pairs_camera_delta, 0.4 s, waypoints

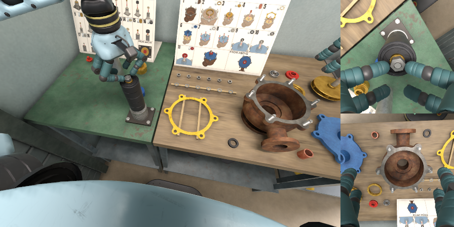R 365 -90 254, 0 53 85, -98 -18 11, 112, tips 19 -66 131, 19 66 131, -19 66 131, -19 -66 131. L -128 -105 390, 0 53 85, -75 56 -35, 17, tips 19 16 109, 19 -17 109, -19 -17 109, -19 16 109. Base. Camera 1288, 0 -53 -85

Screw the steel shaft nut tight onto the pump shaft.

R: position x=+0 y=+0 z=+0 index index_x=+0 index_y=+0 index_z=+0 | L: position x=-6 y=+16 z=-11 rotation rx=-0.3 ry=-33.6 rz=-53.2 grip=+1 thumb thumb_x=+0 thumb_y=+0 thumb_z=+0 index index_x=+0 index_y=+0 index_z=+0 middle middle_x=+0 middle_y=+0 middle_z=-1 ring ring_x=+0 ring_y=+0 ring_z=+0 | base forward=+0 left=+0 turn_left=+0.0
